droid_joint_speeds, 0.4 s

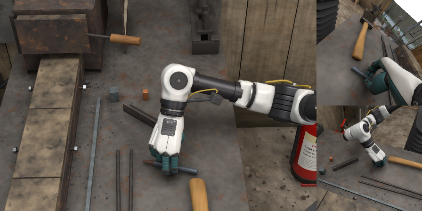R joints 29 48 85 -96 97 108, 458 -319 15, 0 0 -100, 26 97 0, 10, tips 16 37 122, 23 62 124, 6 61 124, -10 40 59, -21 40 53. Torso joints 208. Camera 484 537 1048, 1 -72 -69, -100 1 -2

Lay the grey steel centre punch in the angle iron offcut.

[0.02, 0.37, -0.20, 0.60, -0.23, -0.02, 1.00, 0.001, 0.006, -0.001, 0.002, -0.005, 0.001, -0.001, -0.004, 0.000, 0.000, 0.000, 0.000, -0.002, 0.004, -0.004, 0.000]
